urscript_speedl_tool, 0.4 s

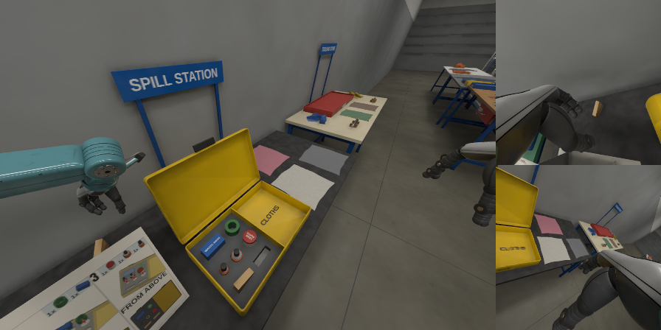R 394 233 221, 0 100 0, 17 0 99, 96, tips 15 -12 123, 21 106 124, 4 106 125. L -401 394 309, 1 100 -1, 99 -1 -10, 48, tips 15 -15 125, 21 -78 126, 4 -78 126. Base. Camera 702, 0 60 80, 100 0 0

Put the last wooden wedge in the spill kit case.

speedl(in_tool([0.000, 0.000, 0.000, 0.00, 0.00, 0.00]), a=5) # right
rq_move(0) # right
set_thumb([0.000, 0.000, 0.000]) # right
set_index([0.000, 0.000, 0.000]) # right
set_middle([0.000, 0.000, 0.000]) # right
speedl(in_tool([0.010, -0.202, 0.086, 0.01, 0.00, -0.55]), a=5) # left
rq_move(128) # left
set_thumb([0.000, 0.000, 0.000]) # left
set_index([0.000, 0.000, 0.000]) # left
set_middle([0.000, 0.000, 0.000]) # left
set_base([0.000, 0.000, 0.000])
